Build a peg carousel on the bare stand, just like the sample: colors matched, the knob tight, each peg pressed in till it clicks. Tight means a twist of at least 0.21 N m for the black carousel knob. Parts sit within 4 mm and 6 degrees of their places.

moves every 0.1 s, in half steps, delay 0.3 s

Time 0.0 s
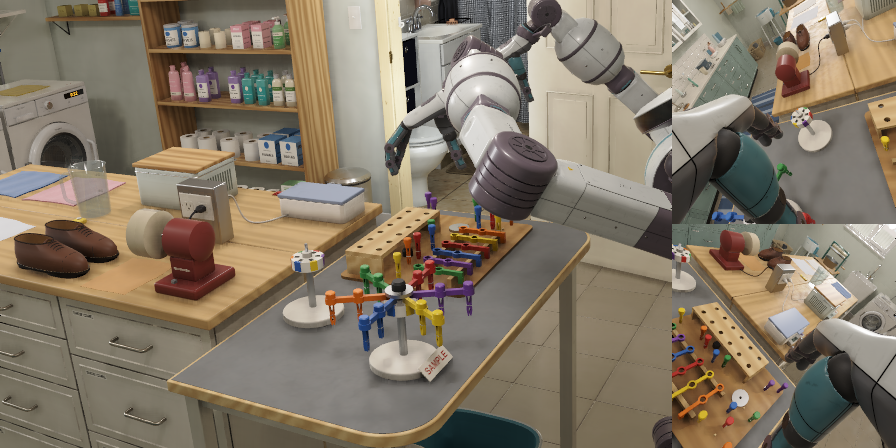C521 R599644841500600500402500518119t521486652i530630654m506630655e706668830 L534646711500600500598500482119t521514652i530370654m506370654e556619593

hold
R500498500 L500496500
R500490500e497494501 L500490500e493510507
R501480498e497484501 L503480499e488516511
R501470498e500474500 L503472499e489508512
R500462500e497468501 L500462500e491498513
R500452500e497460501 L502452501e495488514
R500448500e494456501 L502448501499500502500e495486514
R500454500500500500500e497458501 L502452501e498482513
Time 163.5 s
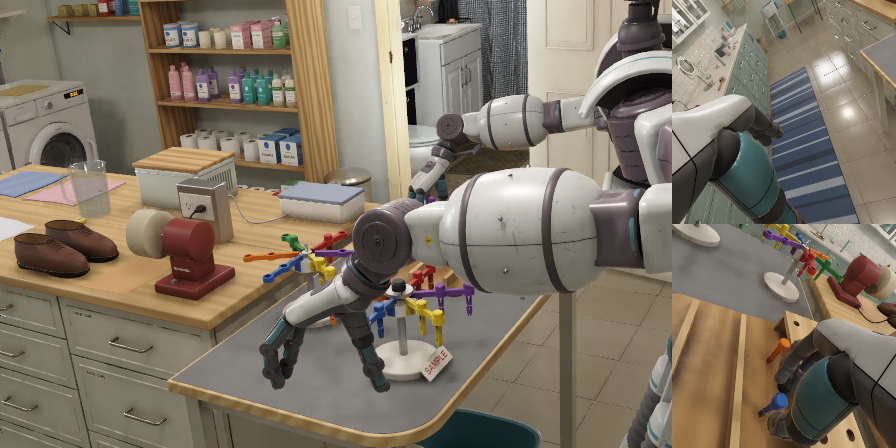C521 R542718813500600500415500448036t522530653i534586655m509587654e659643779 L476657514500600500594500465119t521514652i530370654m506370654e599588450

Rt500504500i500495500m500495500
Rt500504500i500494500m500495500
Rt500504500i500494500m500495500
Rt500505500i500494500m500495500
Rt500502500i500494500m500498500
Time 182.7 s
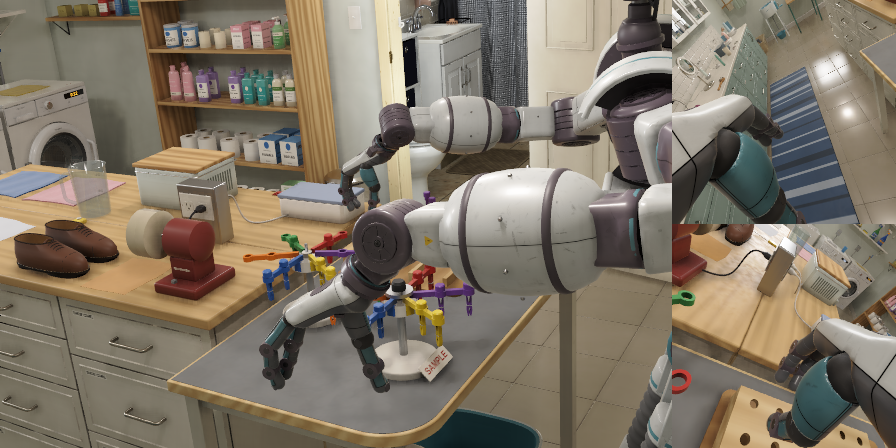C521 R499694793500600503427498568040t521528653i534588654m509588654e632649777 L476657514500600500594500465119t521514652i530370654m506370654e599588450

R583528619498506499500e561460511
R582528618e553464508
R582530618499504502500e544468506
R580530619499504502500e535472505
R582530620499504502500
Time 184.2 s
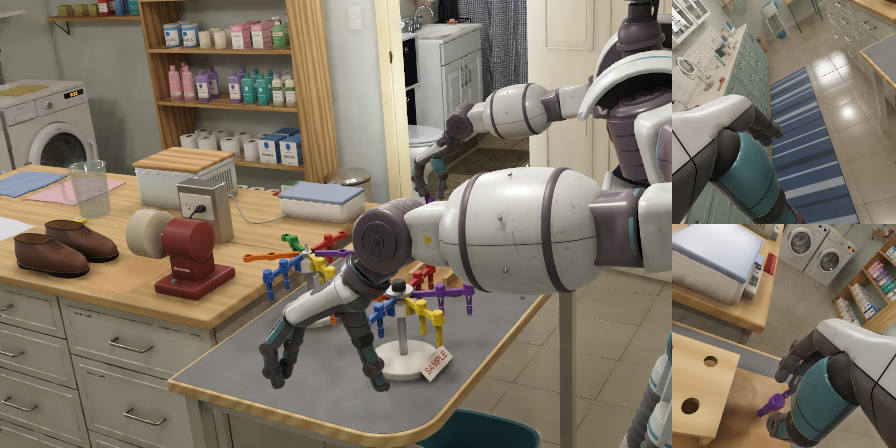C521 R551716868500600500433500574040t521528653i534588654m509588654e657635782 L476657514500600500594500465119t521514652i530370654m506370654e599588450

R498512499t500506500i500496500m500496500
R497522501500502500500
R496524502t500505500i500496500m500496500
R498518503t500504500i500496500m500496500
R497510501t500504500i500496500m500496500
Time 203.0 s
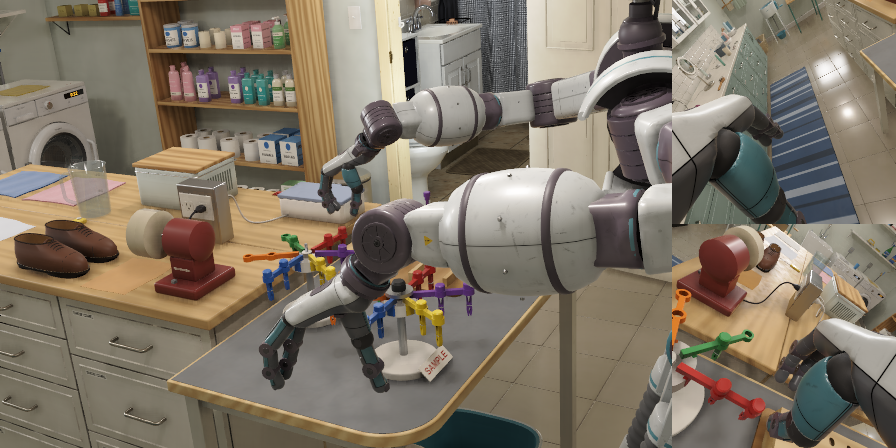C521 R486685768499600504422496563040t521527653i534588654m509588655e618637780 L476657514500600500594500465119t521514652i530370654m506370654e599588450

R566528619498512499500e567478512
R564526618500512500500e560478508
R564530618500512500500e554480506
R564528618499514502500e550480505
R566530619500514500500e541484504
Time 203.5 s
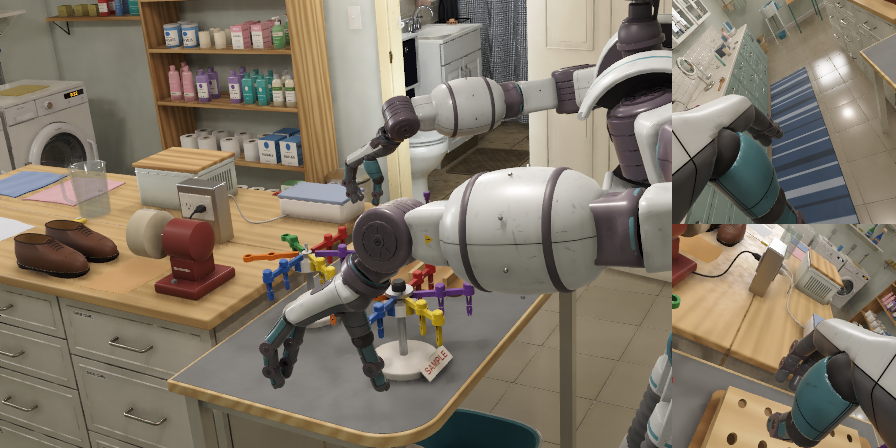C521 R502690797499600503429498570040t521527653i534588654m509588655e635630784 L476657514500600500594500465119t521514652i530370654m506370654e599588450

R564530618500514500500e535488502
R563526619500512500500e530486502
R564528618500512500500
R565528616500512500500
R564526618500514500500
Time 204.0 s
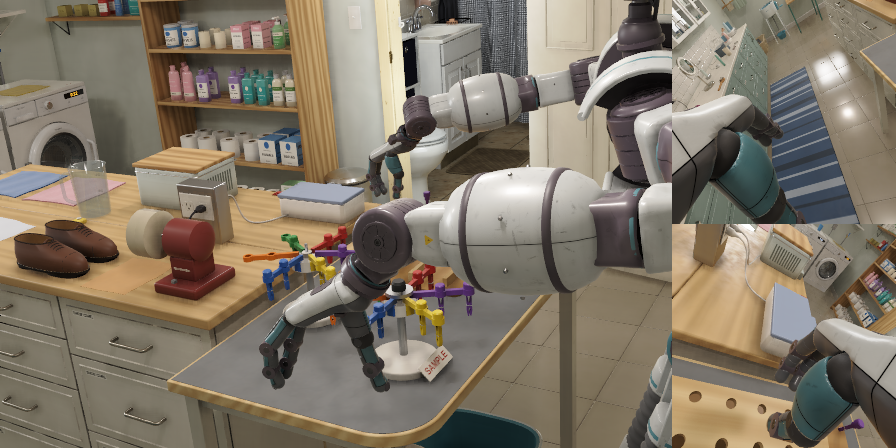C521 R518698827499600502438498578040t521527653i534588654m509588655e647626785 L476657514499600500594501465119t521514652i530370654m506370654e599588450

R566528619500514500500
R564530618500514500500
R564532615502512501500
R558538609502512501500e477514498
R552542597500510500500
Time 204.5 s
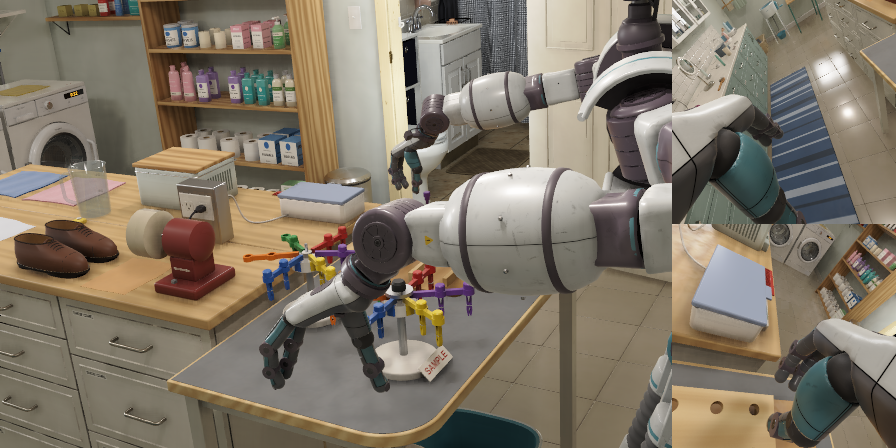C521 R535705857500600500447500585040t521527653i534588654m509588655e650625785 L476657514500600500594500465119t521514652i530370654m506370654e599588450

R537538570500508500500
R524532543503506499500
R509518518
hold
hold
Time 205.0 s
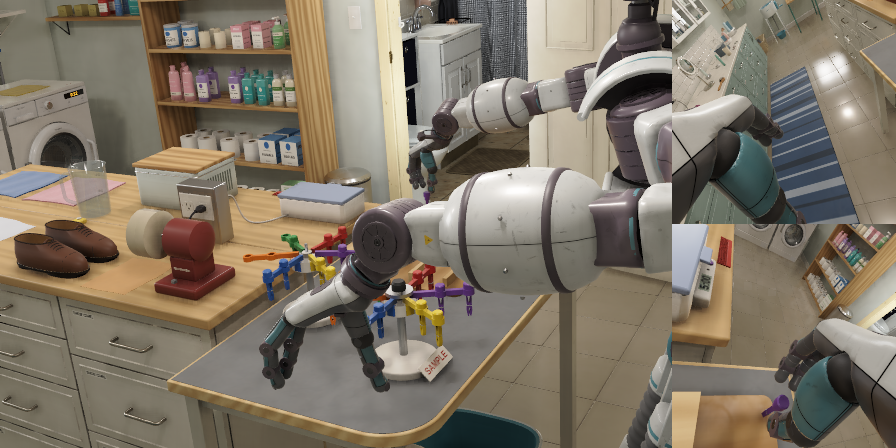C521 R548714881500600499454501589040t521527653i534588654m509588655e644630784 L476657514500600500594500465119t521514652i530370654m506370654e599588450

hold
hold
hold
R499512502t500505500i500497500m500496500
R498522503t500507500i500496500m500495500
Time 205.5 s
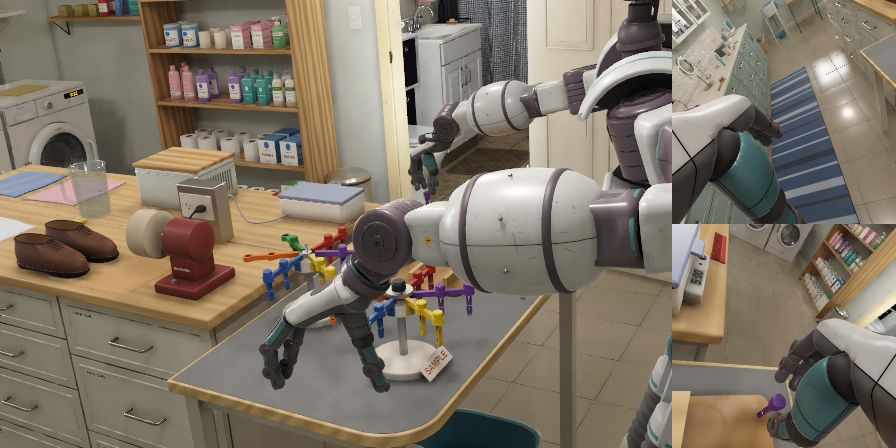C521 R549715882500600501455499589040t521527653i534588654m509588655e642631784 L476657514500600500594500465119t521514652i530370654m506370654e599588450

R498528503498500499500i500496500m500495500
R499520502t500505500i500496500m500495500
R500510500t500504500i500496500m500495500
R500504500t500504500i500496500m500494500
Rt500504500i500495500m500494500
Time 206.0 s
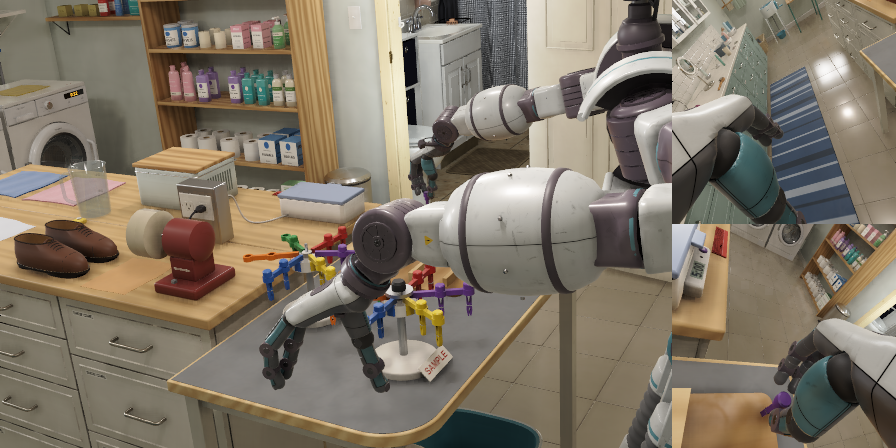C521 R548720883500600500455500589029t521534653i534584654m509583655e640633783 L476657514500600500594500465119t521514652i530370654m506370654e599588450

Rt500504500i500496500m500494500
Rt500504500i500495500m500494500
Rt500499500i500495500m500499500
Rt500499500i500495500m500500499
Ri500495500
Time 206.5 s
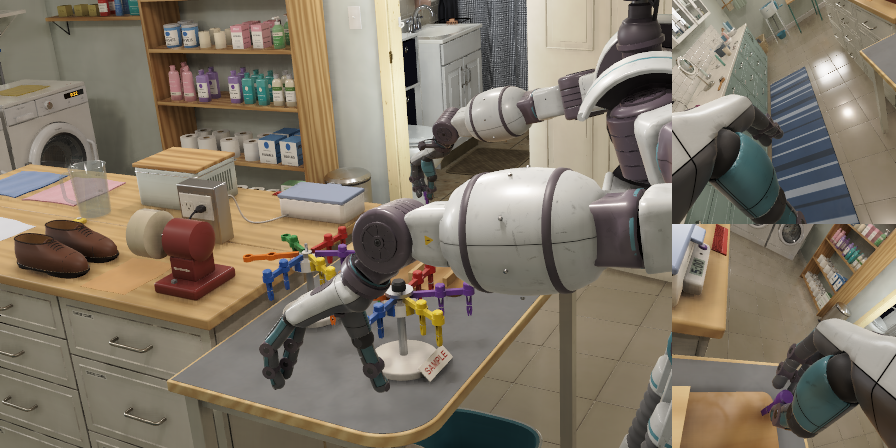C521 R548720883500600500455500589017t522539653i534577654m509575655e639634783 L476657514500600500594500465119t521514652i530370654m506370654e599588450

Ri500495500
R500498500i500495500
R500488500t500502500i499499500
R498470499t500507498i499499499m500498499
R498446496t501510498i499498499m500497499
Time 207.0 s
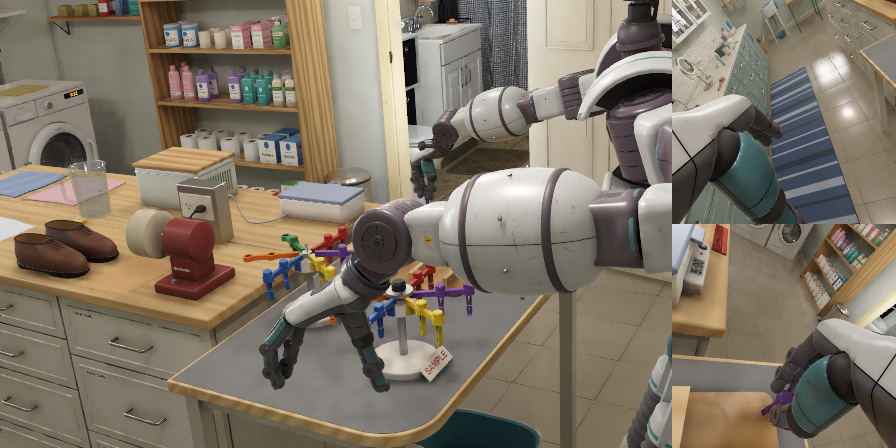C521 R548720883500600500455500589014t522538654i534570655m509575654e639634783 L476657514500600500594500465119t521514652i530370654m506370654e599588450

R497428491500502500500
R490426466500504500500t501509498i499495499m500496499
R478436436500504500500i499494498m500495498
R465454403500506500500t501510497i499493497m500494497e540466506
R457466380498510499500t501512496e532472503
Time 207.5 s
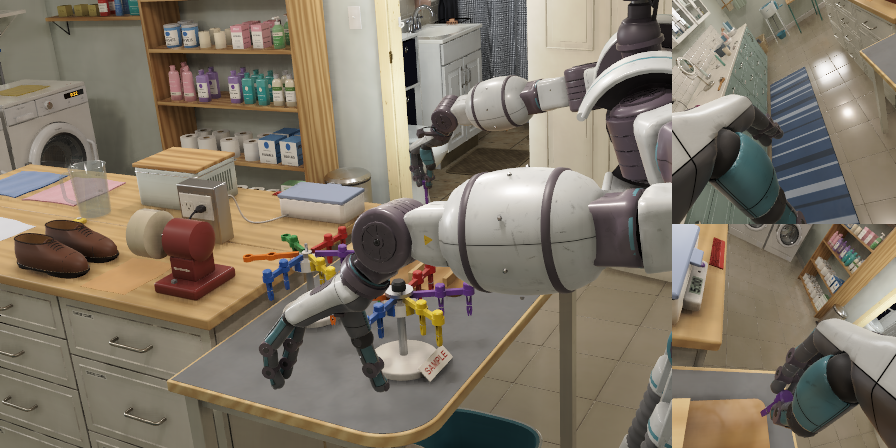C521 R548709882500600500456500590012t522541653i534571655m509575654e643630784 L476657514500600500594500465119t521514652i530370654m506370654e599588450

R452474366498512499500t501514496m499494498e520482502
R451476364498510499500i498494498e510492500
R451474364497510501500t501513496e500498500
R451474364497510501500m500493497e488504499
R452480362497510498500e476512500
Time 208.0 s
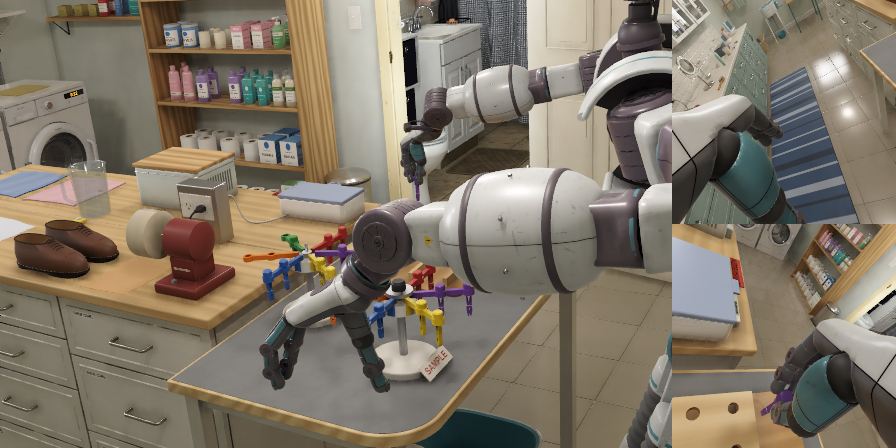C521 R538699854500600501463499593010t522541653i534569654m509574654e653622786 L476658514500600500594500465119t521514652i530370654m506370654e599588450

R449476363497510498500e466516500
R451476364497512498500
R451476364499512497500
R449472363499510497500
R449476363498510499500e426532490
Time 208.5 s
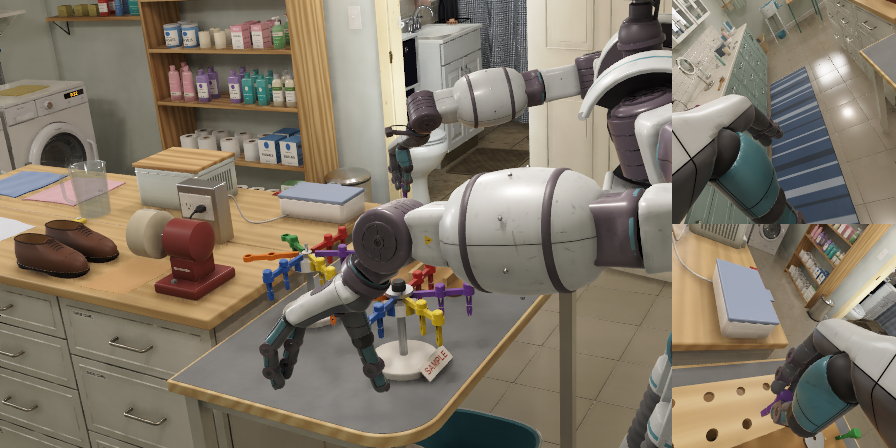C521 R526692820499600501472499596010t522541653i534570654m509574654e650623786 L476658514500600500594500465119t521514652i530370654m506370654e599588450

R449478363497510498500e418532489
R449476363497510498500e408534485
R451478361498510496500e400540479
R449474363499510497500e394538470
R451476361499512497500e387536463
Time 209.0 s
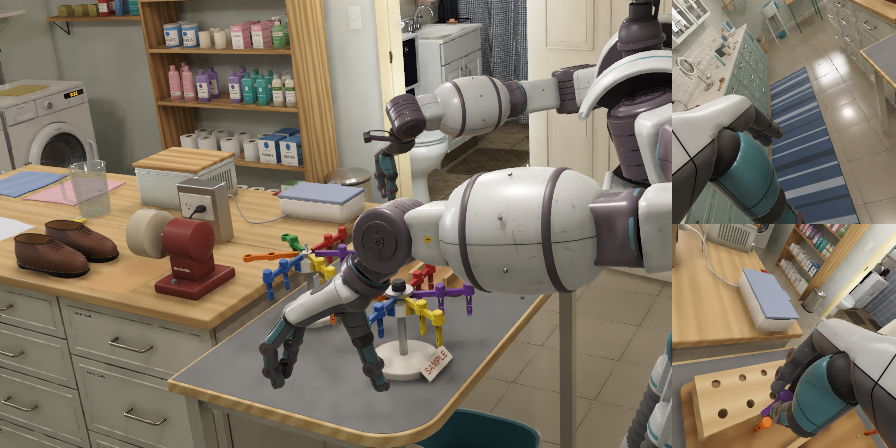C521 R514686785499600500481499598010t522541653i534570654m509574654e635630784 L476657514500600500594500465119t521514652i530370654m506370654e599588450

R451478364499510497500e384520463
R455480379499508497500e391488471
R461480395499508497500e402448483
R468482412498508499500e414426487
R476488432e430434488
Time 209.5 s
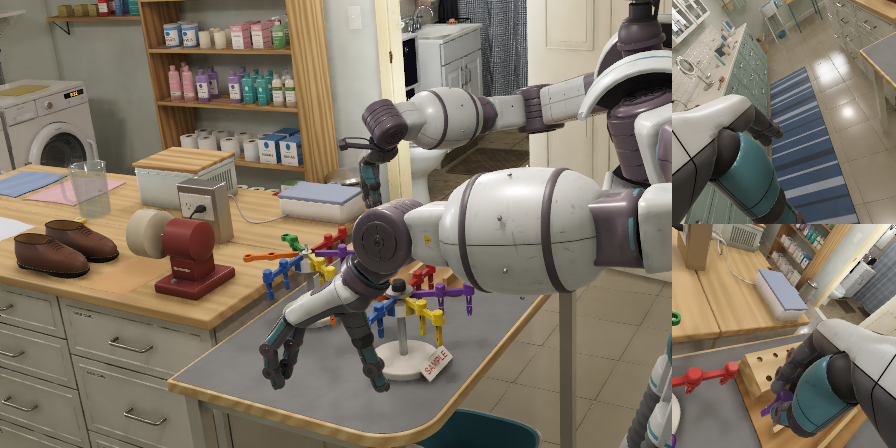C521 R503680751499600500490499600010t522541653i534570654m509574654e609639777 L476658514500600500594500465119t521514652i530370654m506370654e599588450

R483490454498504499500e452454489
R492496477e473476493
R496498492t500508498i499495498m500495498
R500502500
hold
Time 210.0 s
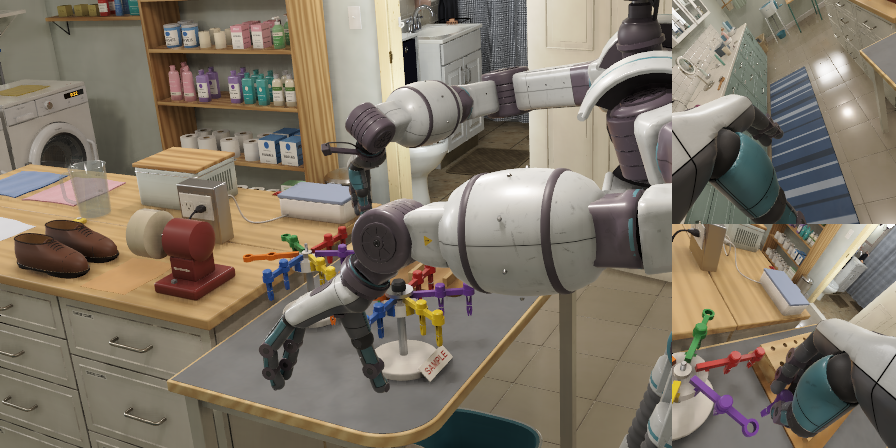C521 R496676733499600501496499600010t522541653i534570654m509574654e590626773 L476657514500600500594500465119t521514652i530370654m506370654e599588450

hold
Ri499496499
R499500497
hold
hold
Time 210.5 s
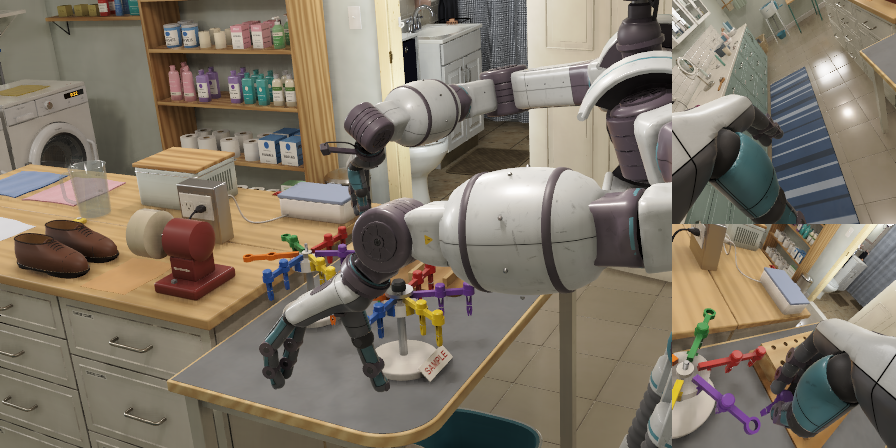C521 R496676733500600500496500600010t522541653i534569654m509574654e589624773 L476657514500600500594500465119t521514652i530370654m506370654e599588450

hold
R500508493502500501500
R502516487503500502500e493500495
R503528482506500502500e489492495
R501532484508500503500e486482495
R501542488e487482498
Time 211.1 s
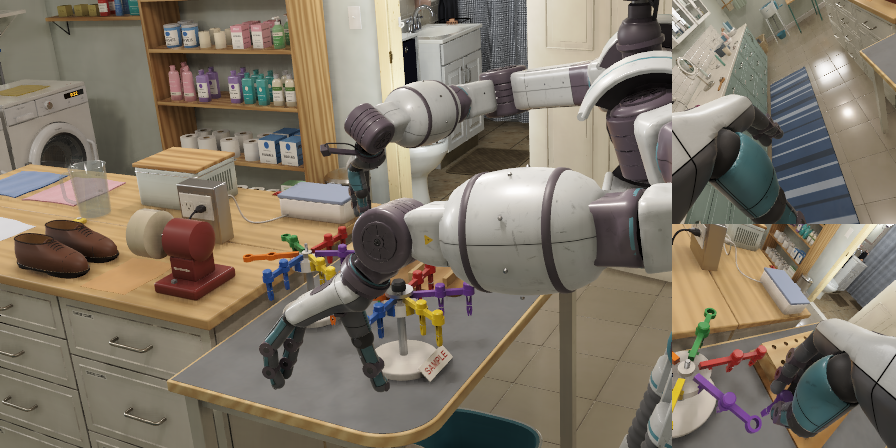C521 R496677732499600501496499600011t522541653i534570655m509574654e589625773 L476657514500600500594500465119t521514652i530370654m506370654e599588450

R499548494e490480500
R497554501e488476499
R497556501t500510497i499495498m500494497e491484496
R500546500t500512497i499494498e495500497
R501530498m499493497e500508500
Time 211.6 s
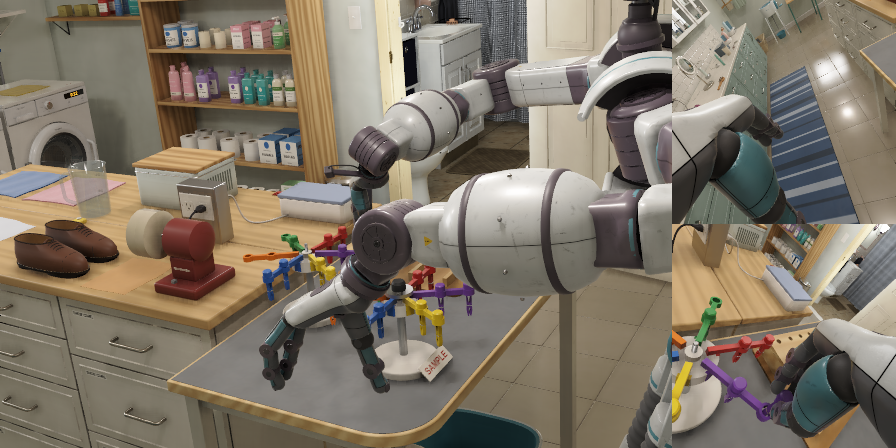C521 R496688729498600504496495600011t522541653i534570655m509574654e585621772 L476658514500600500594500465119t521514652i530370654m506370654e599588450

R500512500t501513496
Rt500508498i499496499m500495498
hold
Rm500495498
Rt500506499i499497499m500496499
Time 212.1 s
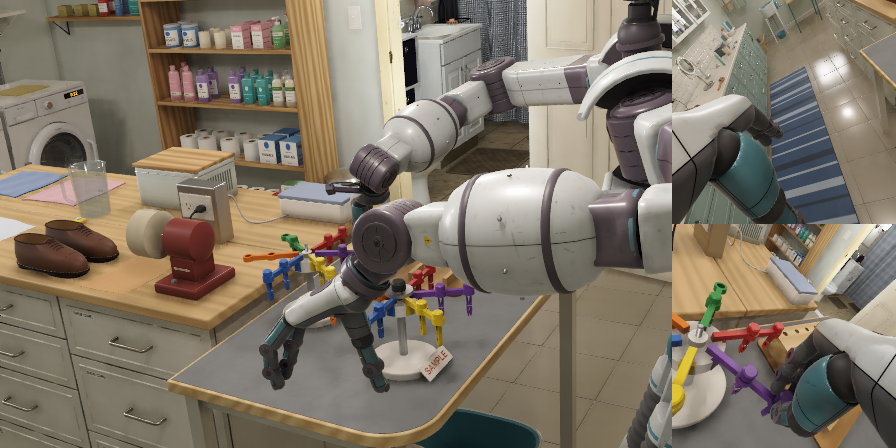C521 R496696729498600504496496600010t522541653i534569654m508574654e584620771 L476657514500600500594500465119t521514652i530370654m506370654e599588450

R500502500t500502500i500499500m500499500
Rt500500499i500501500m500501500
R500502500t500500499
Rt500500499i500501500
Rt500499500i500501500m500501500
